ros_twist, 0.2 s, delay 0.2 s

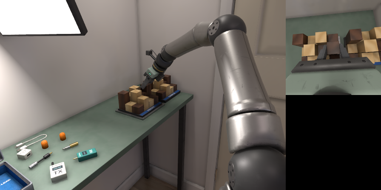R 632 -433 105, 61 1 -79, 2 -100 0, 39. Base. Camera 19 384 462, 57 -73 -37, -80 -60 -5

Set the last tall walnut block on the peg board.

twist: {linear: {x: 0.002, y: 0.003, z: -0.002}, angular: {x: 0.00, y: 0.00, z: 0.00}}
gripper: {position: 0.029}
cmd_vel: {linear: {x: 0.000, y: 0.000}, angular: {z: 0.00}}
